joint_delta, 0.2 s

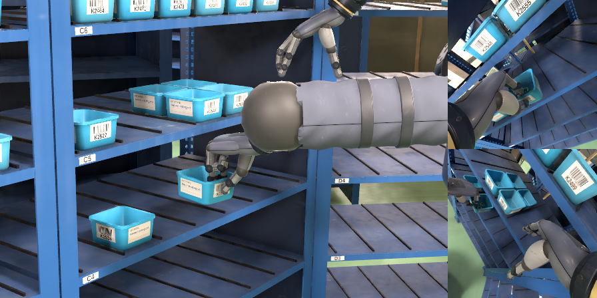R joints 29 136 -16 134 114 -43 31, 369 -351 1055, 0 0 -100, 100 0 0, 96, tips 15 -12 123, 21 106 124, 4 106 125, -13 107 122, -28 104 102. L joints 87 11 -102 106 26 -66 87, 522 -127 865, 30 -15 -94, -83 45 -34, 0, tips 15 -37 124, 24 -49 125, 7 -52 125, -11 -42 56, -22 -42 51. Torso joints 596. Camera 341 1218 1263, 13 -96 -24, -99 -13 2

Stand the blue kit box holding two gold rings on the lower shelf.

R501500501500501499500500 L476451489408489544490500t501486495i498508497m499506497r500500500l500500500
